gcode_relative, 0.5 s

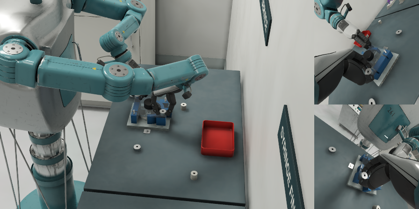R 473 -41 72, 0 0 -100, -97 25 0, 19, tips 16 30 124, 25 64 126, 6 64 125. L 367 45 73, 0 0 -100, -95 32 0, 20, tips 15 -29 124, 24 -64 125, 6 -63 125. Base. Camera 600 -1296 1062, -9 79 -61, 99 12 0

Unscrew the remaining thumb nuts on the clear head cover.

T1 G91 G1 X0.0 Y-0.2 Z0.6 A0.2 B-0.1 C-51.2 S27.1
T1 M100 (thumb) -0.2 -3.8 0.1
T1 M100 (index) 0.4 4.5 0.3
T1 M100 (middle) 0.1 3.0 0.3
T2 G91 G1 X-0.9 Y1.2 Z-1.0 A-0.3 B0.7 C-51.4 S26.5
T2 M100 (thumb) -0.1 3.7 0.2
T2 M100 (index) 0.1 -3.4 0.0
T2 M100 (middle) 0.0 -4.7 0.2
